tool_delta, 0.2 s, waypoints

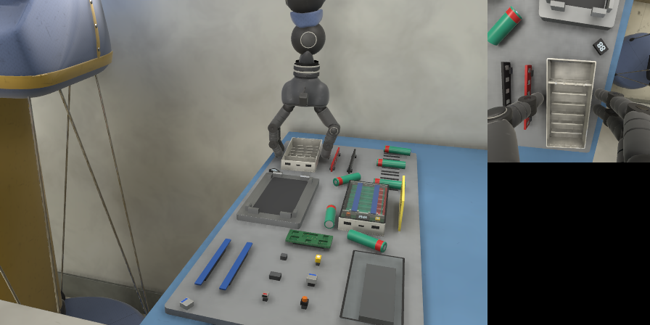R 144 392 1116, 0 100 0, -97 0 24, 91, tips 0 -57 177, 15 56 178, -15 56 178. Base. Camera 433, 0 36 93, 100 0 0

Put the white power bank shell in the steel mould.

R499500505500500500501t500499500i500500500m500500500 B500500500
